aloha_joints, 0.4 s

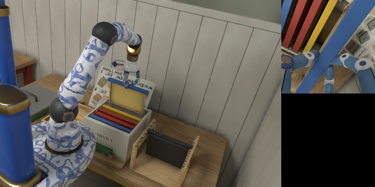R joints 24 24 32 94 -13 67 2, 522 0 1077, -1 0 -100, 99 15 -1, 20, tips 0 -25 146, 9 10 143, -12 9 143. Torso joints 573. Base. Camera -512 -637 1714, 77 41 -49, 53 -83 14
[0.419, 0.423, 0.552, 1.635, -0.232, 1.165, 0.041, 0.14, 0.000, -0.025, 0.146, 0.009, 0.010, 0.143, -0.012, 0.009, 0.143, 0.573, 0.000, 0.000, 0.000]

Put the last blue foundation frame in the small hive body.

[0.388, 0.504, 0.510, 1.738, -0.283, 0.986, 0.080, 0.03, 0.000, -0.013, 0.142, 0.005, -0.001, 0.139, -0.010, 0.003, 0.141, 0.573, 0.000, 0.000, 0.000]
